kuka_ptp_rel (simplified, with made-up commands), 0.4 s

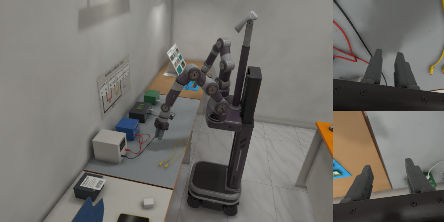R joints 49 -10 24 136 57 23 -101, 295 -348 960, 43 0 -90, 0 100 0, 60. L joints 27 30 7 114 -24 16 48, 423 398 882, 17 21 -96, -78 62 0, 25. Torso joints 654. Base. Camera 48 1699 1869, 21 -84 -50, -97 -25 2

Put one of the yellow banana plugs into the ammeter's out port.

L: PTP_REL {A1 12.31, A2 3.24, A3 -0.71, A4 -5.20, A5 2.14, A6 2.47, A7 -1.66}
